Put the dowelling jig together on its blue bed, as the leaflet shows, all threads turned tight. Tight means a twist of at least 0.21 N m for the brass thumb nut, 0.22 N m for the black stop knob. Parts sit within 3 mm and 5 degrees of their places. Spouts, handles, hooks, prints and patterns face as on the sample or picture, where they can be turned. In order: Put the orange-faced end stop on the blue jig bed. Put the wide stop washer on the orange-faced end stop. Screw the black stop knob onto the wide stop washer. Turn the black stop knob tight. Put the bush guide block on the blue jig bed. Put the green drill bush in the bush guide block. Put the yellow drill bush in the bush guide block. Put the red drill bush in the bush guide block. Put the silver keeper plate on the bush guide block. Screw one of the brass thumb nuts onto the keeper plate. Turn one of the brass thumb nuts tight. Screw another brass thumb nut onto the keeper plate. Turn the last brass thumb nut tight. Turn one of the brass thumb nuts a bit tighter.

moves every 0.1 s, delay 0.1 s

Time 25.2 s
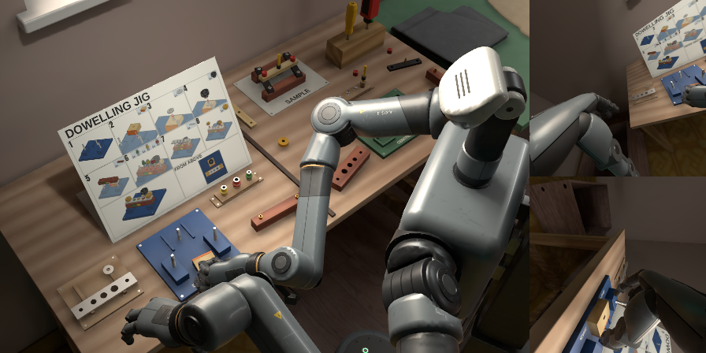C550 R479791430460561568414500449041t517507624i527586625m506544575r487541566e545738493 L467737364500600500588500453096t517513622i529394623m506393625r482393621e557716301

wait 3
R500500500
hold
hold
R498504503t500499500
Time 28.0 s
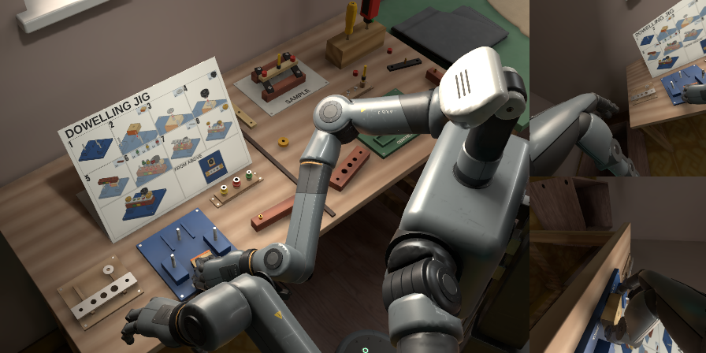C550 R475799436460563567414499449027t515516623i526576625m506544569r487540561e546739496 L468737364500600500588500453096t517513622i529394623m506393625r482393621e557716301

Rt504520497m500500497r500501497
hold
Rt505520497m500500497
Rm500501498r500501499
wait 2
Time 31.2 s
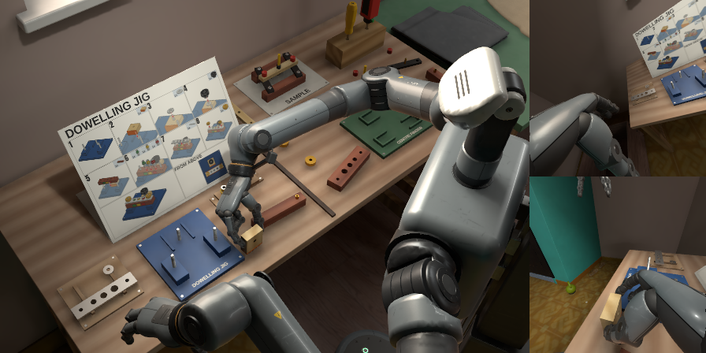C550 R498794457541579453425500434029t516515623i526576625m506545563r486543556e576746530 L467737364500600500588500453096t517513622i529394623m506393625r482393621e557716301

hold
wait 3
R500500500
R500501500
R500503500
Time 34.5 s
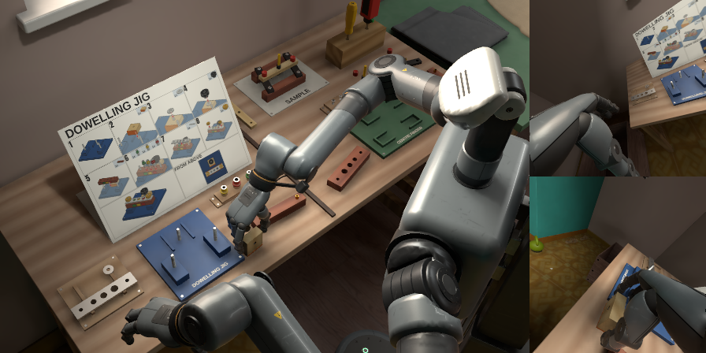C550 R499796456502600496425499434042t517506624i527586625m506544574r487540566e581741535 L468737365500600500588500453096t517513622i529394623m506393625r482393621e557716301

R503501496521499519500
R503501496521500519500
R503501496521500520500
R503502497521500520500
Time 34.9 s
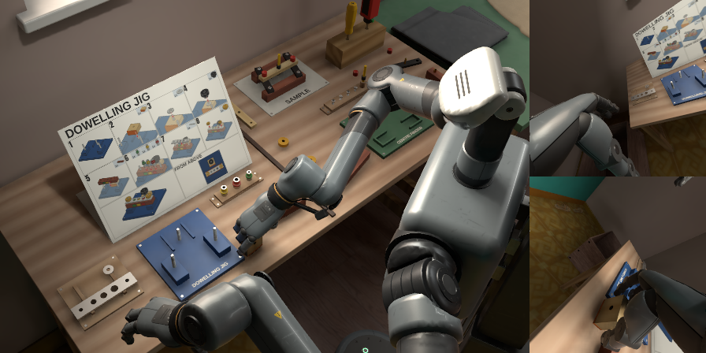C550 R499797455474593526426498433042t517506624i527586625m506544574r487540567e582748531 L468737365500600500588500453096t517513622i529394623m506393625r482393621e557716301

R503503496521500519500
R503503496522500519500
R503503496522500519500e492512485
R503504496521500519500e491510486
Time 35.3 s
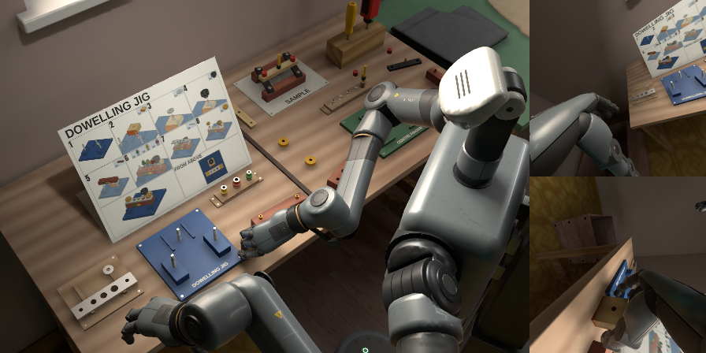C550 R500797454451569552426498433042t517506624i527586625m506544574r487540567e580756525 L468737365500600500588500453096t517513622i529394623m506393625r482393621e557716301

R503504497520500519500e491509486
R502504498517500516500
R501503498514500512500
R501501499508500507500
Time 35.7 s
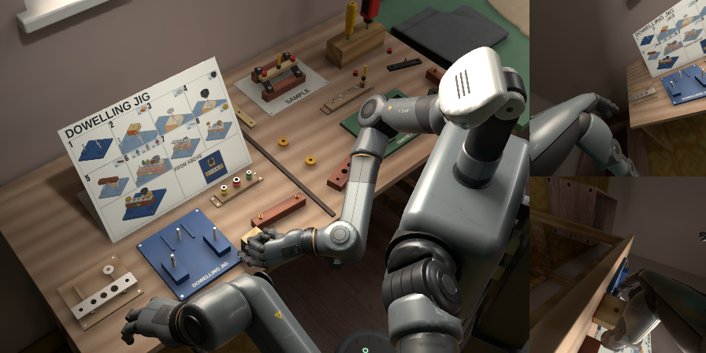C550 R501797453436536568426498432042t517506624i527586625m506544574r487540567e577760519 L468737365500600500588500453096t517513622i529394623m506393625r482393621e557716301

R500500500
hold
hold
hold
hold
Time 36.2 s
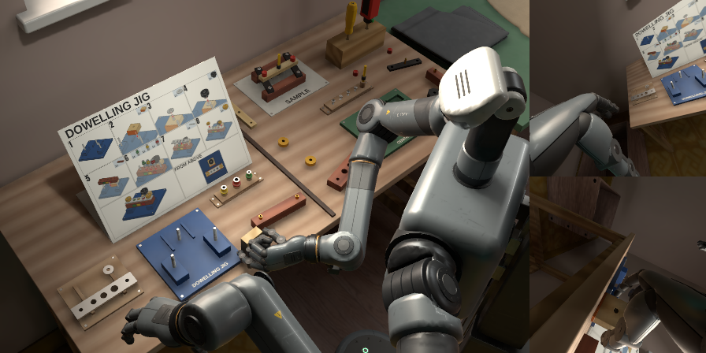C550 R501798453434527570427498432042t517506624i527586625m506544574r487540567e576761518 L468737365500600500588500453096t517513622i529394623m506393625r482393621e557716301

hold
Rt500503500i499496500
hold
Rt500503500i500495500
Rt500503500i500495500
Rt500503500i500495500
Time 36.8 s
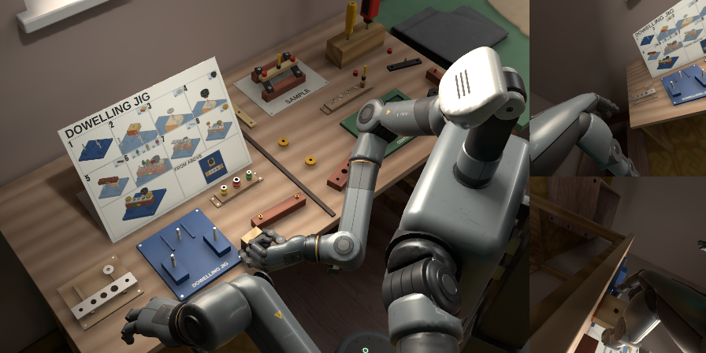C550 R501798453434528570427498432036t517509624i527581625m506544574r487540567e576761518 L468737365500600500588500453096t517513622i529394623m506393625r482393621e557716301

Rt500503500i500495500
Rt500503500i500495500
Rt500504500i500495500
Rt500503500i500496499
Rt501511499i499489498m500500498r500500498
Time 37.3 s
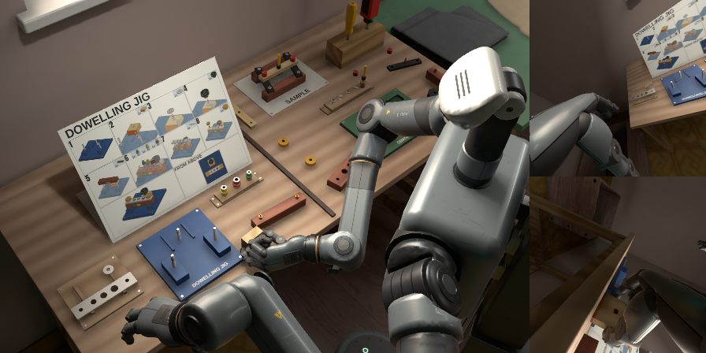C550 R501798453434528570426498432031t517512624i526576625m506544574r487540567e576761518 L468737365500600500588500453096t517513622i529394623m506393625r482393621e557716301

Rt502519498i499483496m500500497r500500497
Rt502520497i499482496m500500497r500500497
Rt502522497i498480495m500500497r500500497
Rm500500497r500500497
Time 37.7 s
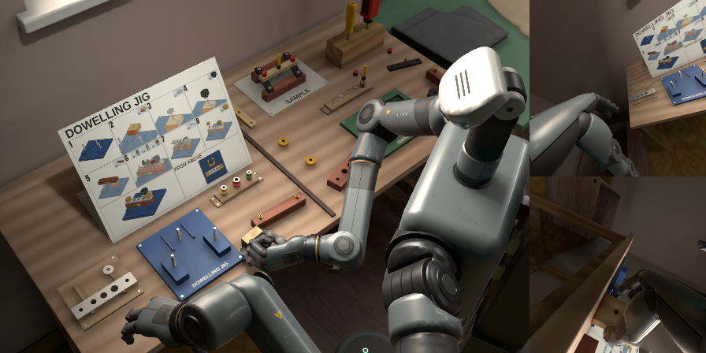C550 R501798453434528570426498432029t516514624i526574625m506544572r487540564e576761518 L468737365500600500588500453096t517513622i529394623m506393625r482393621e557716301

Rm500500497r500500497
Rt504521497m500500497r500500497
hold
Rm500500497r500501497
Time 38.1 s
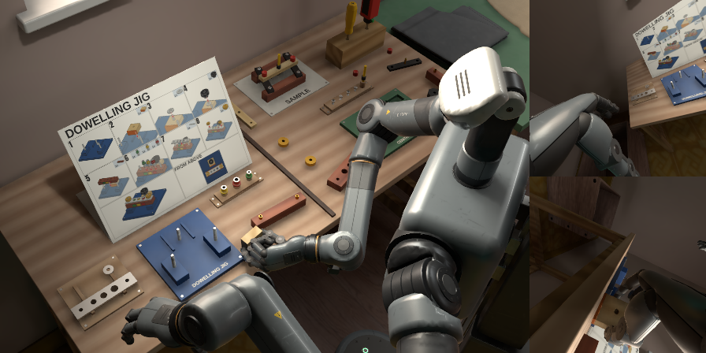C550 R501798453434528570426498432028t515514624i526574625m506544567r487540560e576761518 L468737365500600500588500453096t517513622i529394623m506393625r482393621e557716301

hold
hold
R500494500m500501498r500501499
R500486500
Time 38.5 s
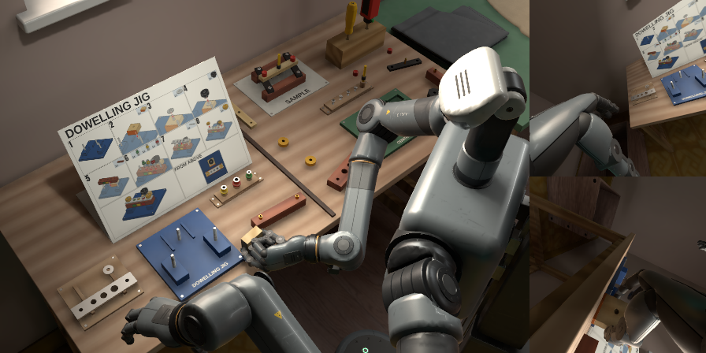C550 R501797453434528570426498432028t515514624i526574625m506544565r487541557e576761518 L468737365500600500588500453096t517513622i529394623m506393625r482393621e557716301

R500473500
R497463501498500498500e494487508
R489457502492500492500e492483509
R480457503486501487500t505521497r500501500e493484509
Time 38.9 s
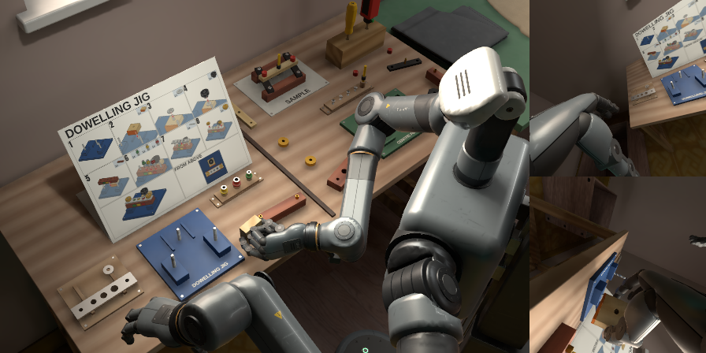C550 R500785453435532569426498432029t515514624i526574625m506545564r487542557e575758520 L468737365500600500588500453096t517513622i529394623m506393625r482393621e557716301

R475465504482501484500e493486506
R473476504480501483500e493488504
R471484505479501482500e493489503
R471489506479501482500e492489501
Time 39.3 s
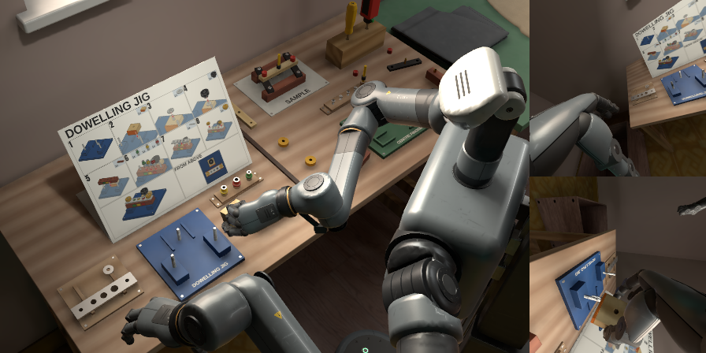C550 R489772455448563557425498434029t516514624i526574625m506545564r486543557e571752523 L468737365500600500588500453096t517513622i529394623m506393625r482393621e557716301

R471492506479501482500
R470495506478501481500
R470497506478501481500
R471500506479501481500
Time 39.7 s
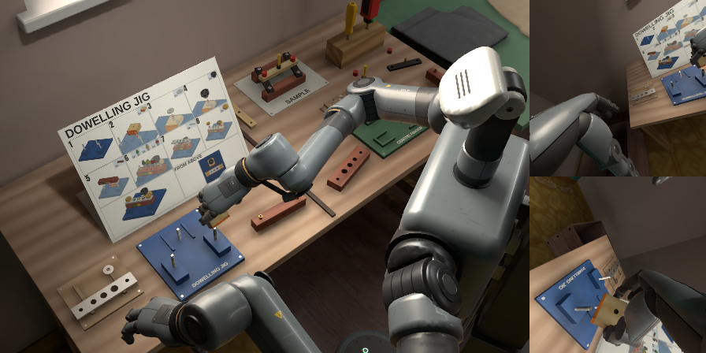C550 R476770457471590533423499436029t516514624i526574625m506545564r486543557e567747522 L468737365500600500588500453096t517513622i529394623m506393625r482393621e557716301

R470502506479501481500
R470504506479501481500
R471508507479501482500
R472513506480502482500
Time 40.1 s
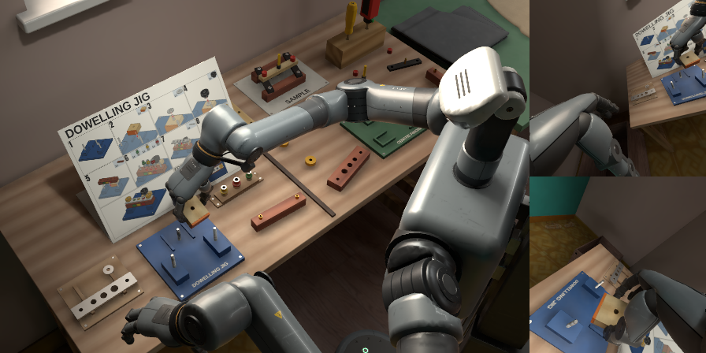C550 R464772459499600503422502437029t516514624i526574625m506545564r486543557e559743516 L468737365500600500588500453096t517513622i529394623m506393625r482393621e557716301

R477522505484502485500
R483528504489501490500
R492526503494501495500
R498517501
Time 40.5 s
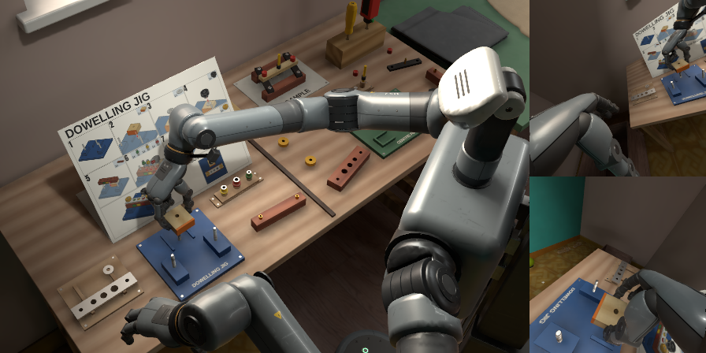C550 R455782459519596482422504438029t516514624i526574625m506545564r486543557e551740505 L467737364500600500588500453096t517513622i529394623m506393625r482393621e557716301

R501509501
hold
R500500501
hold
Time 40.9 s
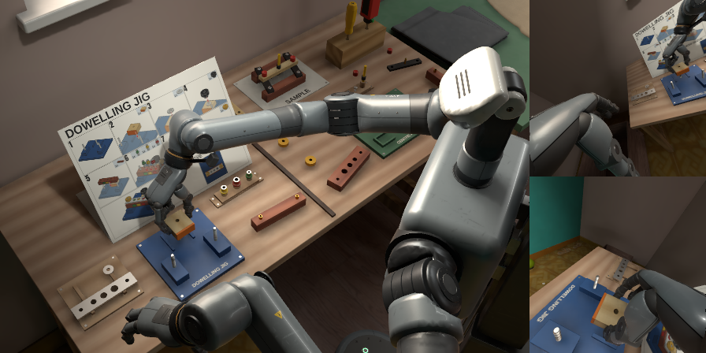C550 R456785460519596481422503438029t516514624i526574625m506545564r486543557e551742504 L468737365500600500588500453096t517513622i529394623m506393625r482393621e557716301

hold
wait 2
R500501500
R500503500501501499500
R500504500501502499500
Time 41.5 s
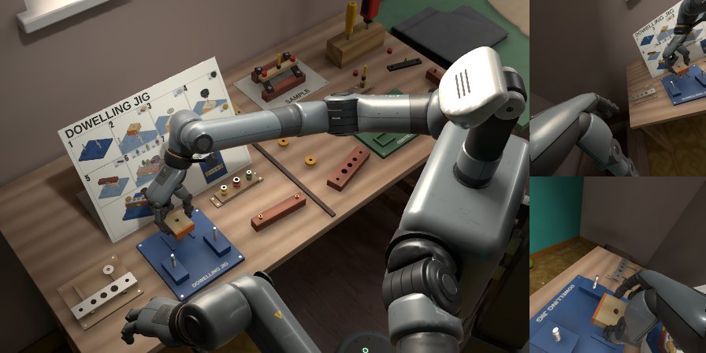C550 R455786460519596481421504438029t516514624i526574625m506545564r486543557e551742504 L468737365500600500588500453096t517513622i529394623m506393625r482393621e557716301

R500504500
R500505500500501500500
R500505500
R500505500
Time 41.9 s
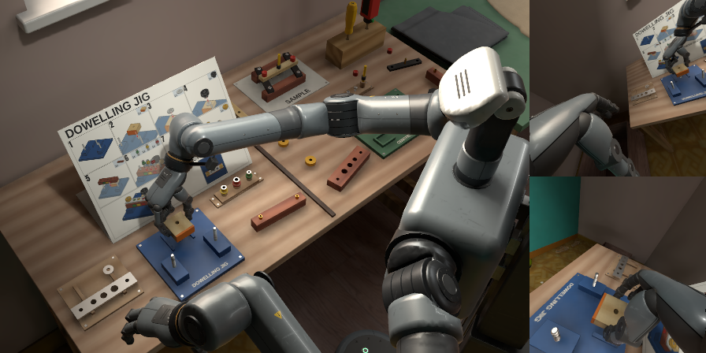C550 R455788460519596482420505440029t516514624i526574625m506545564r486543557e551742503 L468737365500600500588500453096t517513622i529394623m506393625r482393621e557716301

R500505500
R501505500
R501505500
R500505500
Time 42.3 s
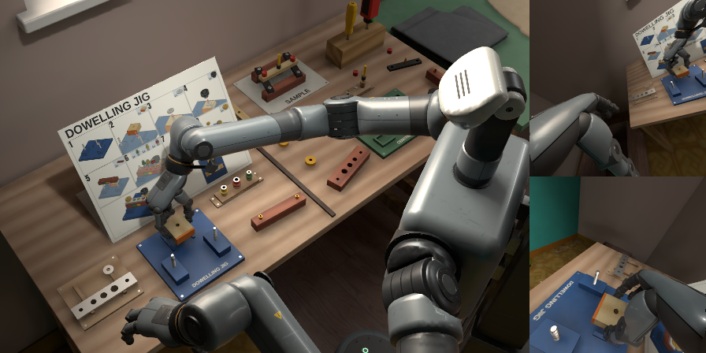C550 R455790460519596482420505440029t516514624i526574625m506545564r486543557e551743503 L467737364500600500588500453096t517513622i529394623m506393625r482393621e557716301

R500506500
R501506500
R501505500
R500505500
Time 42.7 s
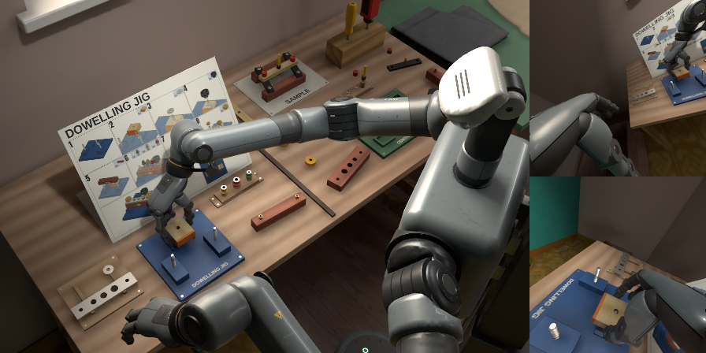C550 R455793460519596482420505440029t516514624i526574625m506545564r486543557e551744502 L467737364500600500588500453096t517513622i529394623m506393625r482393621e557716301

R500505500
R500505500
R500505501
R500505501
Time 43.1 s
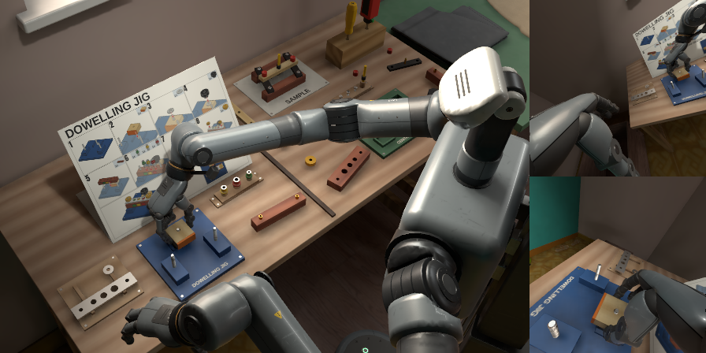C550 R455795460519596482420505440029t516514624i526574625m506545564r486543557e551745501 L468737365500600500588500453096t517513622i529394623m506393625r482393621e557716301

R500505500
R501505500
R501505500
R500505500
